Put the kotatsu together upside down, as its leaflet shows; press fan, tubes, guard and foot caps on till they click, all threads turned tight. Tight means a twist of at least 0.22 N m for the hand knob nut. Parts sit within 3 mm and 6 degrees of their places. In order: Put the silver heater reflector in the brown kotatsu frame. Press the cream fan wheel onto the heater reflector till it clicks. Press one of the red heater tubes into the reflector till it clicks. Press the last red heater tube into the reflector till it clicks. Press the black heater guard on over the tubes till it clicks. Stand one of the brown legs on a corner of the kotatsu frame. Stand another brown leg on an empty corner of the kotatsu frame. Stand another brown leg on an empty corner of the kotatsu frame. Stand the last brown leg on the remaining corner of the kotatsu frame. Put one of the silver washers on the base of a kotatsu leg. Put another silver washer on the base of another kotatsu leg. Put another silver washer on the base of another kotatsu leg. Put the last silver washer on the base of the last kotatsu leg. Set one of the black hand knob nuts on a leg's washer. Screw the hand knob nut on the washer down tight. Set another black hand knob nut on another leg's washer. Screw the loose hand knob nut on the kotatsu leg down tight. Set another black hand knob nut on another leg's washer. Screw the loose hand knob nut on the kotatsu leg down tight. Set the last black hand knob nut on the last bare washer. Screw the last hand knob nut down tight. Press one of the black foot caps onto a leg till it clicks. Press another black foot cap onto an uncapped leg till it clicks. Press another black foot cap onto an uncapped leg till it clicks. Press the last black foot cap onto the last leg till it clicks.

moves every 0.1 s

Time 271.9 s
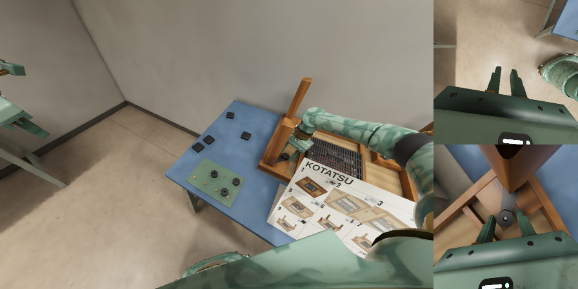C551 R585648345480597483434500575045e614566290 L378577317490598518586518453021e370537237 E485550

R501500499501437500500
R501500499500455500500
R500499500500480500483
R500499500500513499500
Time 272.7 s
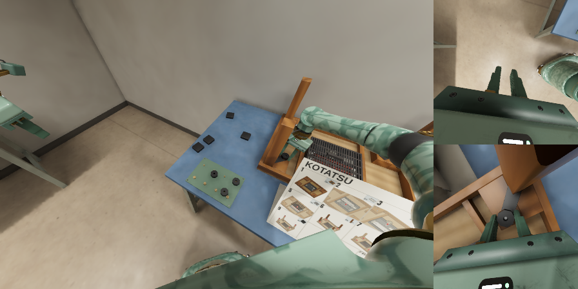C551 R585649345479597485440500580035e614566289 L378577317490598518586518453021e370537237 E485550

R499500501500562500490
R499500501499563500500
R500500501499563500500
R500500501499562500500e512487489
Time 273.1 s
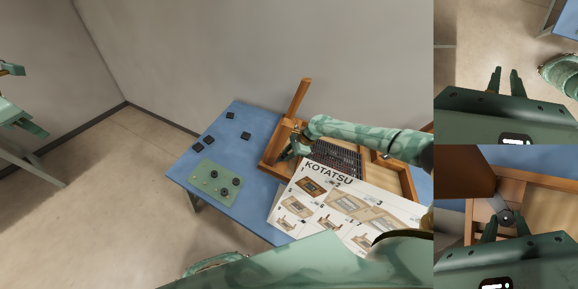C551 R585649346476597507525499597035e622562282 L378577317490598518586518453021e370537237 E485550

R500500501499561500500
R500500500500544500500
R499500500500522501500
hold
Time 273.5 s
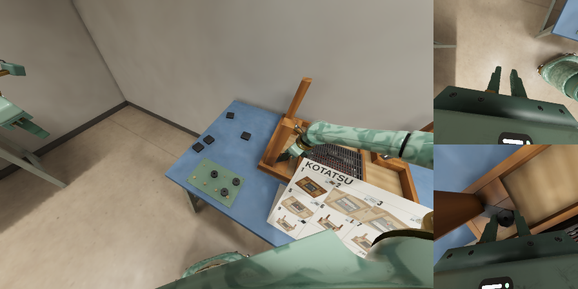C551 R585648346485597520577499563035e624559280 L378577317490598518586518453021e370537237 E485550

hold
R499500500500496500510
R499500499499476500500
R500500499499454500500
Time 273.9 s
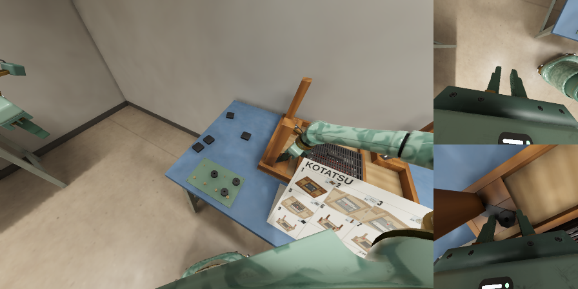C551 R585649345483597517569499573045e624559280 L378577317490598518586518453021e370537237 E485550

R500499499500442501500
R500499499500438501500
R500499499500437501500
R500499499500437501500
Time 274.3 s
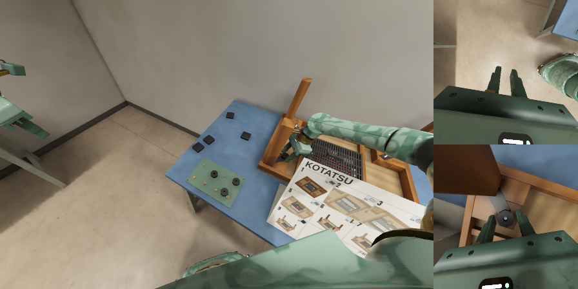C551 R585649345475597497490500599045e619563285 L378577317490598518586518453021e370537237 E485550

R500500498501437500500e480508519
R501500498501438500500
R501500499501437500500
R501500499500440500500
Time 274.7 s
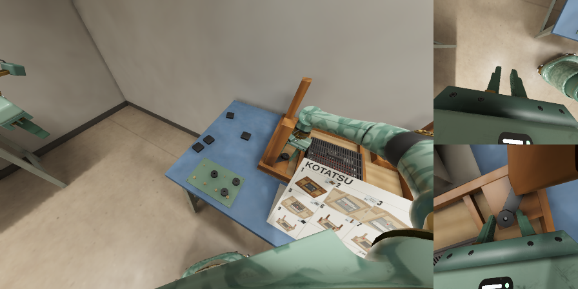C551 R585649345483597480423500564045e611567292 L378577317490598518586518453021e370537237 E485550

R501500500500460500500
R501499500500487500484
R500499500500520499500
R499500500500546499500
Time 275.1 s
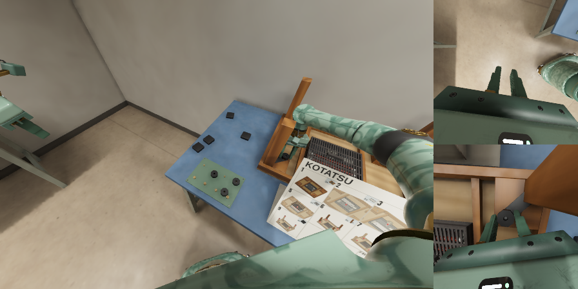C551 R585649345493596475403500525036e609568294 L378577317490598518586518453021e370537237 E485550

R498499500500559500500e519491487
R499499500500562500500
R499499501500563500500
R499499501500563500490
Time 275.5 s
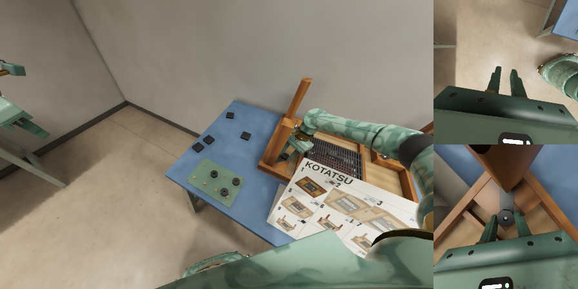C551 R585649345477597491463500593035e617564287 L378577317490598518586518453021e370537237 E485550

R499500501499563500500
R500500501499563500500
R500500501499561500500
R500500500499559500500
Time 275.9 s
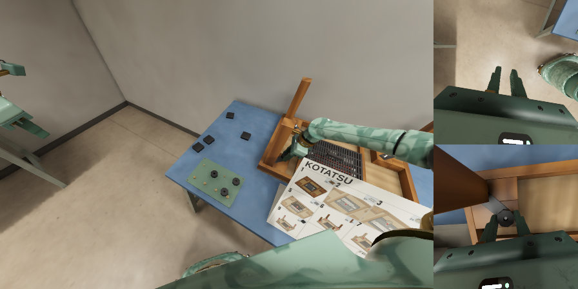C551 R585649346479597513550499587035e623560281 L378577317490598518586518453021e370537237 E485550

R500500500500541501500
R499500500500515501510
R499500500500484501500
R500500499499458500500
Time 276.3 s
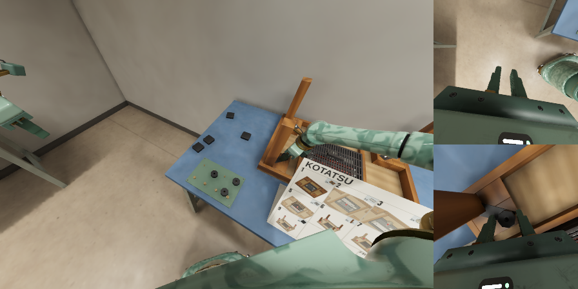C551 R585649346482597518571500570045e624560280 L378577317490598518586518453021e370537237 E485550

R500499499500443500500e492504510
R500499499500438500500
R500499499500437501500
R500499498500436501500
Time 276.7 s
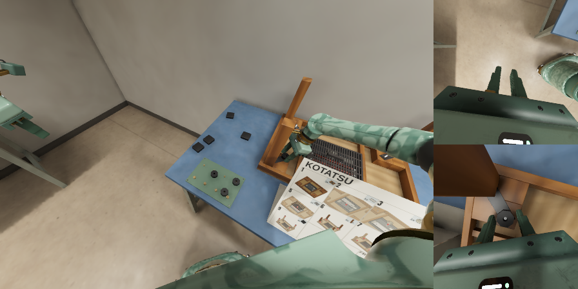C551 R585649345475597498495500600045e620563285 L378577317490598518586518453021e370537237 E485550

R500500498501437501500
R501500498501438500500
R501500499501438499500e479505518
R501499500501439500500
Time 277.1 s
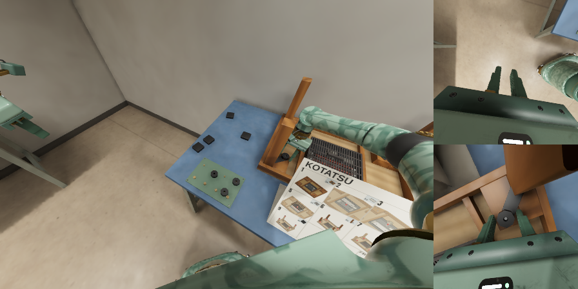C551 R585649345485597479419500558045e611567292 L378577317490598518586518453021e370537237 E485550

R501499500500455500500
R500500499500480500484
R500500499500513499500
R498500500500542500500
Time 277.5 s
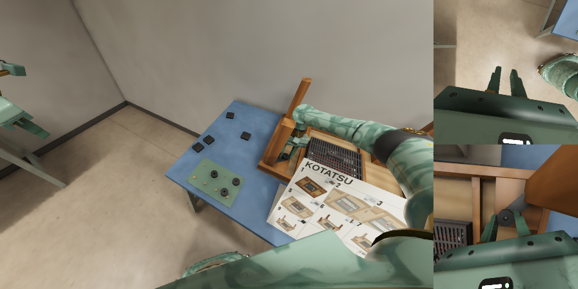C551 R585649345492597475404500529035e609568294 L378577317490598518586518453021e370537237 E485550

R498500500500558500500
R499500500500562500500
R499500500499564500490
R499500500499562500500e520488484
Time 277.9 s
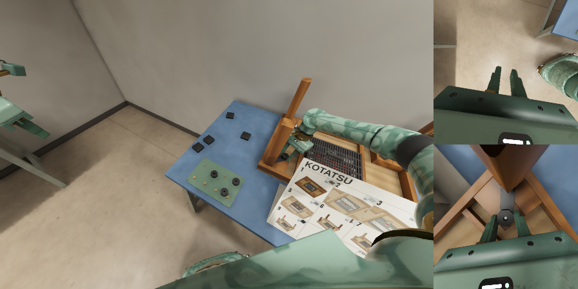C551 R585649345477597490460500592034e616565288 L378577317490598518586518453021e370537237 E485550

R499500501499562500500
R499500501500563500500
R500500501500562500500
R500500500500560500500
